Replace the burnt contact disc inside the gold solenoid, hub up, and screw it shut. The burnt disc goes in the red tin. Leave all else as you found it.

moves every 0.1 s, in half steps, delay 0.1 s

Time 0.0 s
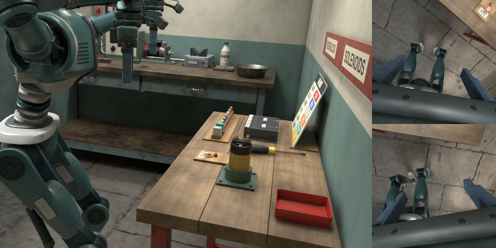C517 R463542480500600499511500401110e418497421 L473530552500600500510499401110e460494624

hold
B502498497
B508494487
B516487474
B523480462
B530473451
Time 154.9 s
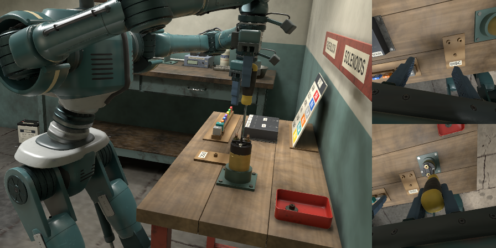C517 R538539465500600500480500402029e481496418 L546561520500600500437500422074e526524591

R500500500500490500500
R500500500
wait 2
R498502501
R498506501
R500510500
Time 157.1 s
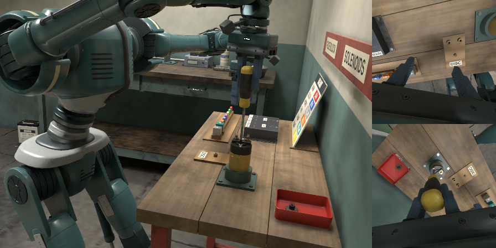C517 R538541465500600501430499572029e478489420 L546562520500600500437500422074e526524591

R501506497499612503500
R501506497499610503500
R499506498498610501500e489476514
R497506499498610501500
R497506499498610501500
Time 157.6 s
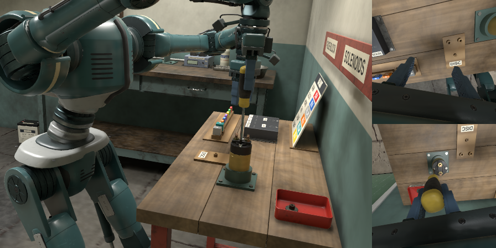C517 R538541465500600501521499598029e476484422 L546561520500600500437500422074e526524591

R497506499501610502500
R499506498501612502500
R498506501501610502500e490478523
R498506501501610502500
R498506501501604502500
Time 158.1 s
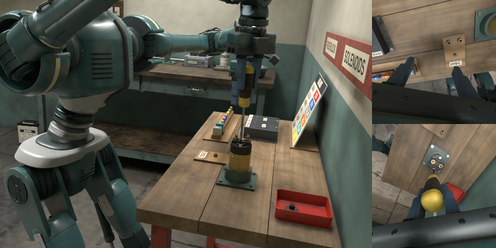C517 R538541464500600501593499537029e473479426 L546562520500600500437500422074e526524591

R499506503500566500500
R499506503498528501500
hold
hold
R500500500
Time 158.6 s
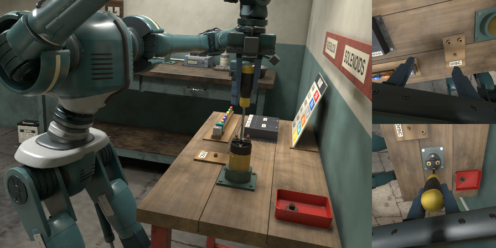C517 R537541465500600500599500488029e472476429 L546561520500600500437500422074e526524591

R500494500
R500490500
R500488500500494500500
R500492500500466500500
R502496499500432500500
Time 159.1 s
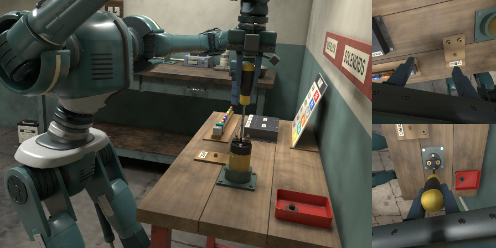C517 R537539464500600500600500492029e471476429 L546561520500600500437500422074e526524591

R502498499500402500500
R503500501499388498500
R503500501499380498500
R501500502499380498500e511518486
R501500502499380498500
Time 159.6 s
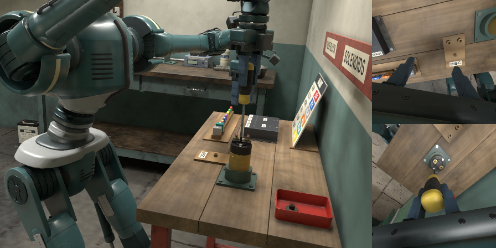C517 R538539465500600500566500575029e474480425 L546561520500600500437500422074e526524591

R501502502497378499500
R501500502498380501500
R501500502500380500500
R500500500500378500500
R500500500499380498500e505514493
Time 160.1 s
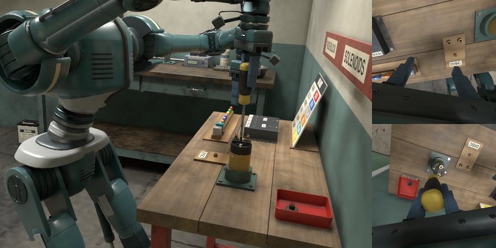C517 R538539465500600500464500593029e477486422 L546562520500600500437500422074e526524591

R499500503499378498500
R497502504499378498500
R497502504498378501500
R498500501498378501500
R498500501500378500500
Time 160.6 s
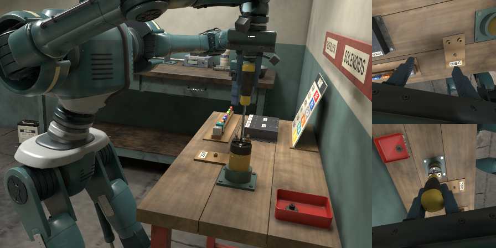C517 R538539466500600500401500511029e479491419 L546561520500600500437500422074e526524591

R497500499500380500500
R497500499499378498500e504510494
R497500499499382498500
R497500499500392500500
R499500498498408501500
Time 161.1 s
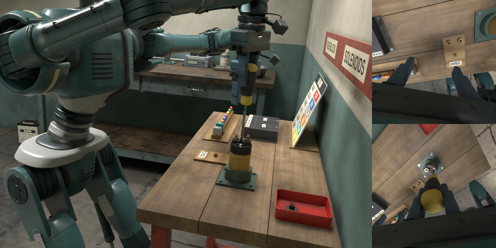C517 R537539466500600500443500418029e480495418 L546561520500600500437500422074e526524591

R500500500500428500500
R500500500500448500500
R499500498500472500500
R500500500499490498500
hold
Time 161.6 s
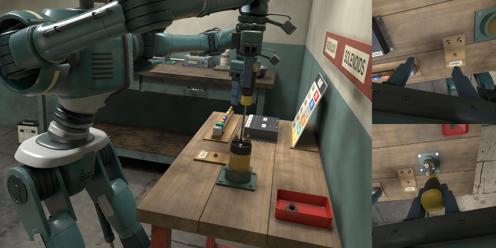C517 R537539465500600500488500401029e481497417 L546562520500600500437500422074e526524591

R500498500500500500500
hold
hold
R501502502
R499506503
R500512500
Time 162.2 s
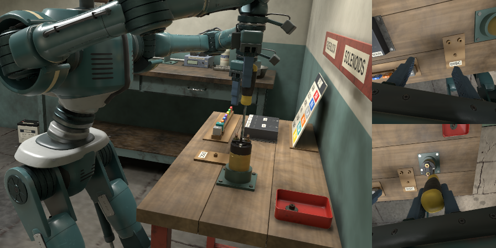C517 R537539466500600500488500401029e481497417 L546562520500600500437500422074e526524591

R499514498500506500500
R500510500500544500500
R501508502501584502500
R504508503501606502500e496486505
R504508503501610502500
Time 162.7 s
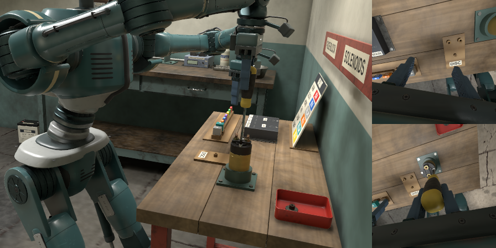C517 R537541466500600500460500408029e481497417 L546561520500600500437500422074e526524591

R503508501500610500500
R503508501500610500500
R502508499500612500500
R504508498501612502500
R504506498501610502500
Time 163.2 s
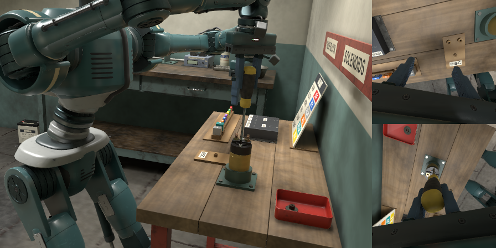C517 R538541466500600500402500482029e480493418 L546562520500600500437500422074e526524591

R504506498500610500500e493482508
R502506499500612500500
R501506497500610500500
R501506497500612500500
R501506497501610502500
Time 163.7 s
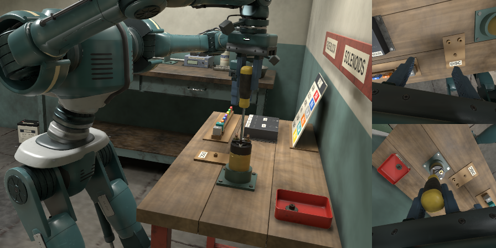C517 R538541466500600500430500572029e478489420 L546561520500600500437500422074e526524591

R501506497501612502500e493478513
R501506497499612503500
R500506500498610501500
R499506498498610501500
R497506499501612502500
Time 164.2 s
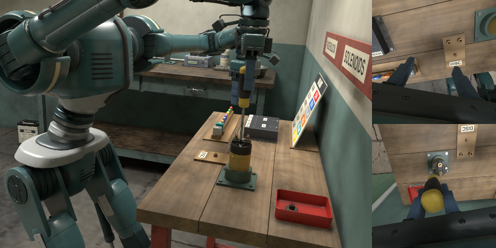C517 R538541465500600500521500598029e476484422 L546561520500600500437500422074e526524591

R497506499501612502500
R498504501501610502500
R498504501501610502500
R498504501501610502500e490476523
R498504501501604502500
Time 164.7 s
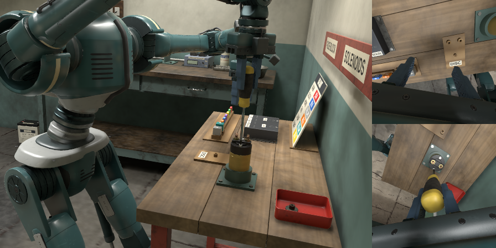C517 R538541465500600500593500537029e474480425 L546561520500600500437500422074e526524591

R498504501500568500500
R499504503500526500500
hold
hold
R500498500
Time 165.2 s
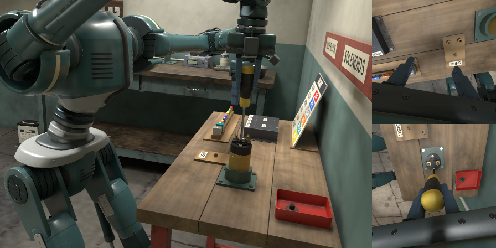C517 R537541465500600500599500488029e472476429 L546561520500600500437500422074e526524591

R500492500
R500488500
R500488500500494500500
R500492500500466500500
R502496499500432500500
R502498499500402500500
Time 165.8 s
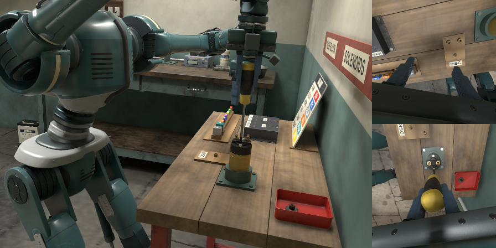C517 R537539465500600500600500497029e472476428 L546561520500600500437500422074e526524591

R502500499499386498500
R503500501499380498500
R503500501497380499500
R501500502497380499500e509518491
R501500502499378498500
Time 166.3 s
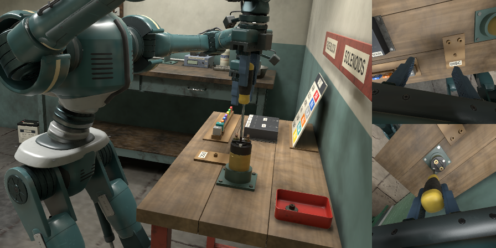C517 R538539465500600500558500582029e475482424 L546561520500600500437500422074e526524591

R501500502500378500500
R501500502500380500500
R499502503500380500500
R499502503500380500500
R499500503499378498500e506514495
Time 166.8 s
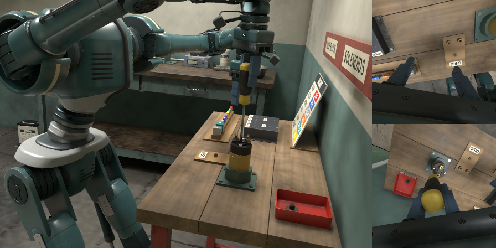C517 R538539465500600500454500589029e477488421 L546561520500600500437500422074e526524591

R499500503499378498500
R498500501499378498500
R496500502498380501500
R498500501498380501500
R498500501500378500500
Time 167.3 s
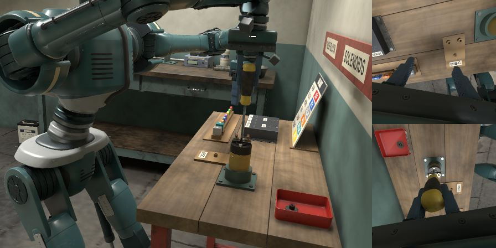C517 R538539466500600500400500501029e479492419 L546561520500600500437500422074e526524591

R497500499500380500500
R497500499499382498500e502508495
R497500499499390498500
R499500498500406500500
R499500498500428500500
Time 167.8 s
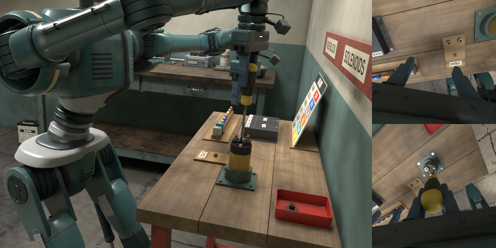C517 R537539466501600500450500413029e480496418 L546561520500600500437500422074e526524591

R500500500500448500500
R500500500498472501500
hold
hold
hold
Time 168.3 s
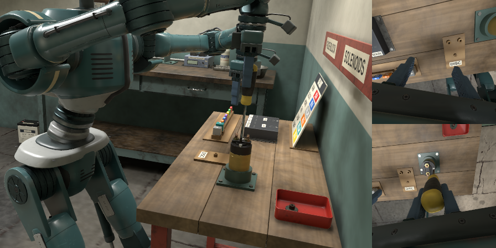C517 R537539466500600500488500401029e481497418 L546562520500600500437500422074e526524591

R500502500
R500506500
R500512500
R500514500502506499500
R500510500502544499500
R501506502500584500500
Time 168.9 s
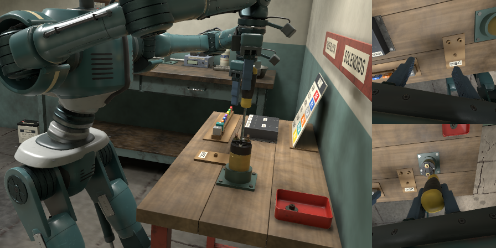C517 R537541466500600500487500401029e481498417 L546561520500600500437500422074e526524591

R504506503500604500500
R504506503501608502500
R503506501500610500500e496484505
R503506501500610500500
R504506498500612500500
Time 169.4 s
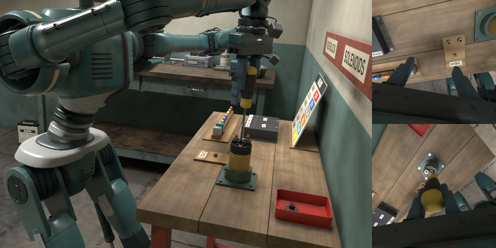C517 R538541466500600500416500445029e480495418 L546561520500600500437500422074e526524591

R504506498500612500500
R504506498500612500500
R504506498500610500500e493482508
R504506498500612500500
R502506499500612500500
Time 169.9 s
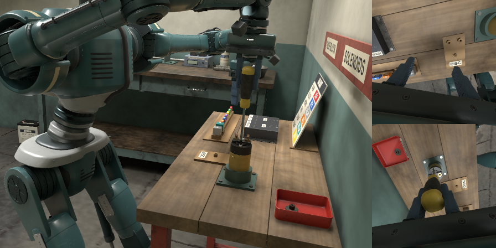C517 R538541466500600500408500539029e479492419 L546562520500600500437500422074e526524591

R501506497500612500500
R501506497500610500500
R501506497501610502500
R501506497501612502500
R499506498499610503500e491478514
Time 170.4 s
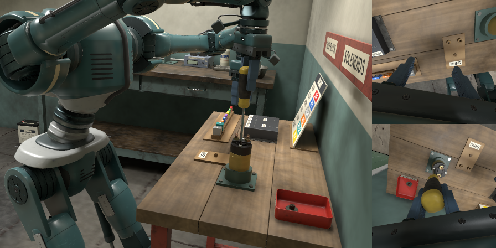C517 R538541465500600501482499598029e477487421 L546561520500600500437500422074e526524591

R500506500498612501500
R498506501498610501500
R497506499501610502500
R499506498501610502500
R498506501501610502500
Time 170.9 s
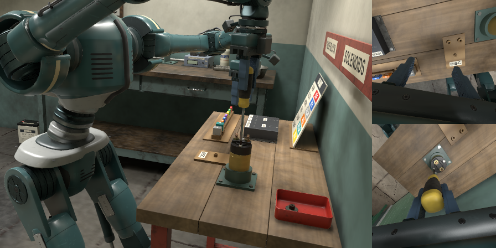C517 R538541465500600500572500570029e475482424 L546561520500600500437500422074e526524591

R498506501501610502500e489476522
R498506501500602500500
R499506503500566500500
R501506502500528500500
hold
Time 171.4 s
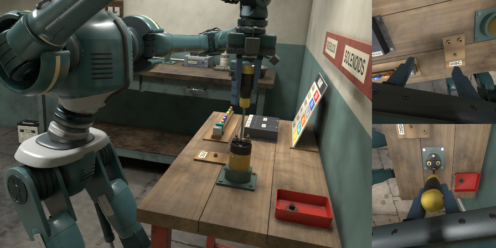C517 R537541465500600500600500491029e472477428 L546561520500600500437500422074e526524591

hold
R500500500
R500494500
R500490500
R500488500500494500500
R500492500500466500500
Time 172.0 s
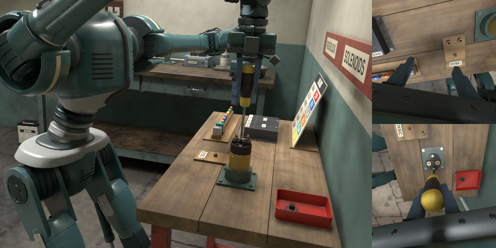C517 R538540464500600500599500488029e472477428 L546562520500600500437500422074e526524591

R502494499500432500500
R502498499499402498500
R503500501499388498500
R501500502499380498500
R503500501497380499500
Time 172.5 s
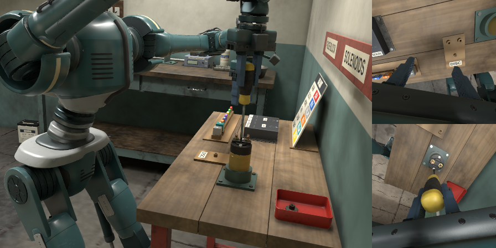C517 R538539465500600500586500550029e474480425 L546561520500600500437500422074e526524591

R503500501497378499500
R501500502500380500500
R501500502500380500500e509518491
R501502502499380498500
R499502503499378498500
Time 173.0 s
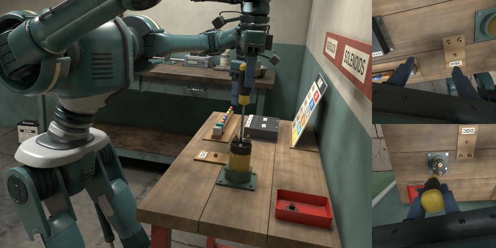C517 R538539465500600500496500600029e477486421 L546561520500600500437500422074e526524591

R499500503497376499500
R498500501497378499500
R499500503500378500500
R498502501500380500500
R498500501500380500500e504512495
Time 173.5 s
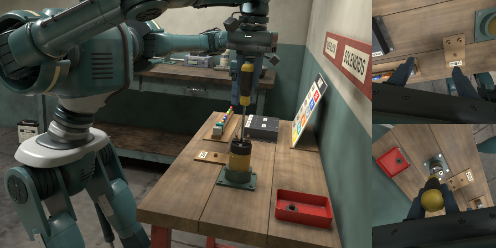C517 R538539466500600500409500542029e479491419 L546562520500600500437500422074e526524591

R496500502499378498500
R498500501499378498500
R497500499497378499500
R499500498498380501500
R497500499500390500500
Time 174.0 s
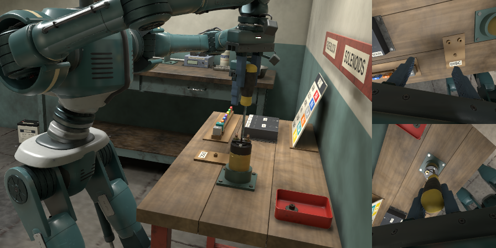C517 R538539466501600500420501440029e480495418 L546562520500600500437500422074e526524591

R497500499500406500500
R499500498499428498500
R500500500500450500500
R500500500500472500500
hold
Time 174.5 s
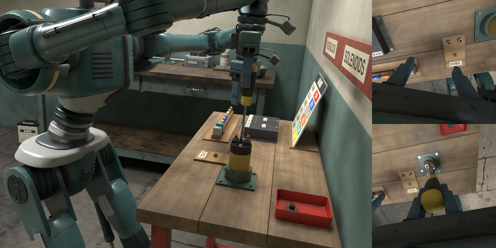C517 R537539466500600500483500401029e481498417 L546562520500600500437500422074e526524591

hold
R500500500500500500500
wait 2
R500502500
R499504498
R499510498
R499514498500506500500
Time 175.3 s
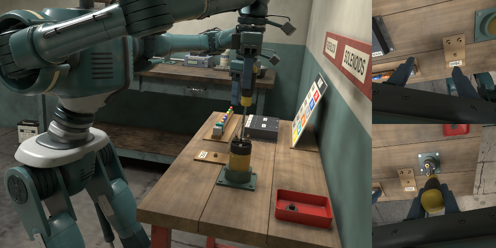C517 R537540465500600500488500401029e481499417 L546562520500600500437500422074e526524591

R500512500500544500500e498494501
R501508502500584500500
R503508501499604503500
R503508501501610502500
R503506501500610500500
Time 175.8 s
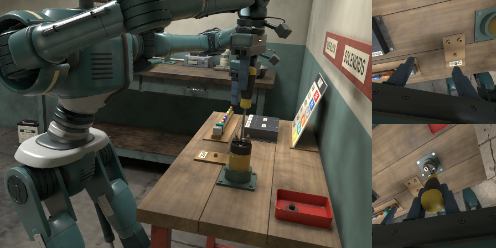C517 R537541466500600500443501418029e481497417 L546561520500600500437500422074e526524591

R503506501500610500500
R504506500501610502500
R504506498501610502500e495480507
R504506498500610500500
R502506499498610501500
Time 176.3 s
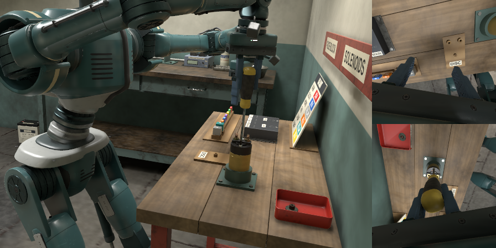C517 R538541466500600501400500502029e480494418 L546561520500600500437500422074e526524591

R504506498498612501500
R503506496501610502500
R502506495500610500500
R501506497498612501500
R501506497498610501500
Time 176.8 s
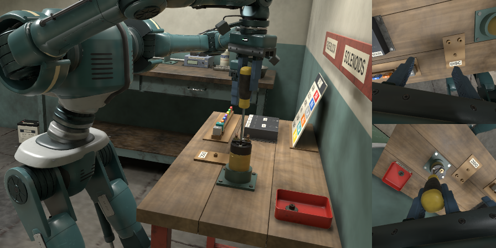C517 R538541465500600501446499584029e478490419 L546561520500600500437500422074e526524591

R501506497498610501500
R500506496501610502500e489478510
R498504496501610502500
R499504498498610501500
R497504499498610501500
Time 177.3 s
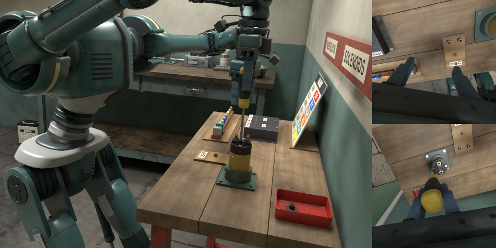C517 R538541464500600501540499592029e476485421 L546562520500600500437500422074e526524591

R497504499499610503500
R497504499501610502500
R498504501501610502500
R498504501501602502500
R498504501500568500500
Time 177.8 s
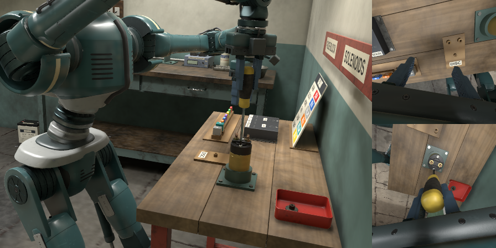C517 R538541464501600501598499518029e473480425 L546561520500600500437500422074e526524591

R500504500500528500500
hold
hold
R501498502
R501492502
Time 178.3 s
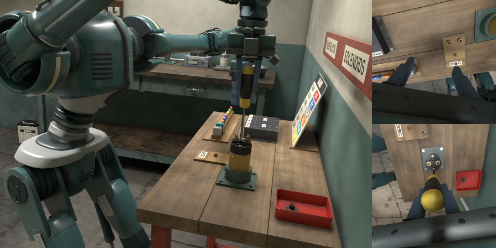C517 R537541464501600501599500488029e472478426 L546561520500600500437500422074e526524591

R500488500
R500488500500494500500
R500492500498466501500
R500496500498430501500
R502498499500402500500e507514487
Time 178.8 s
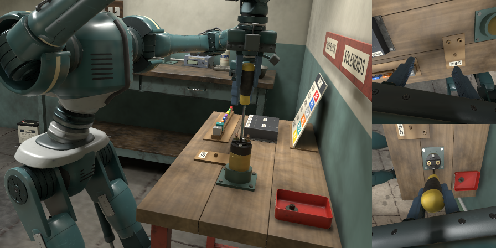C517 R537539464500600500600500497029e473478426 L546561520500600500437500422074e526524591

R504498498499388498500
R503500501499380498500
R501502502499380498500
R503500501499380498500
R501500502497380499500
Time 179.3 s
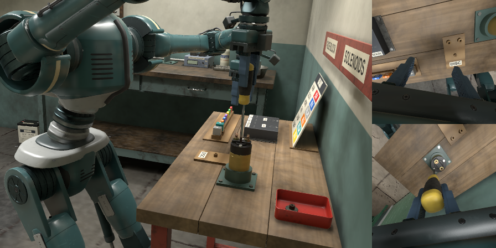C517 R538539465501600500557500582029e475483423 L546561520500600500437500422074e526524591

R501500502498380501500
R499502503498378501500
R499502503500378500500e508516494
R499500503499378498500
R499500503499378498500
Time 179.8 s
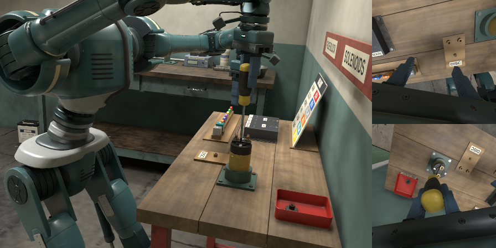C517 R538539465500600500454500589029e478489420 L546561520500600500437500422074e526524591

R499500503500378500500
R498500501500378500500
R498500501500378500500
R498500501499378498500
R498500501497378499500e504510498
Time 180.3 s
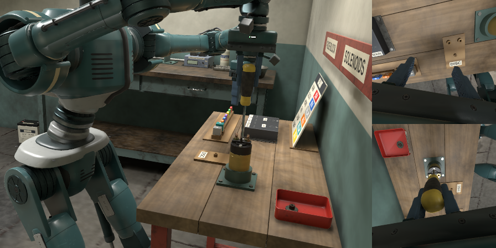C517 R538539466500600500400500500029e480494418 L546562520500600500437500422074e526524591

R497500499497378499500
R497500499500380500500
R497500499500392500500
R499500498500408500500
R499500498497430499500
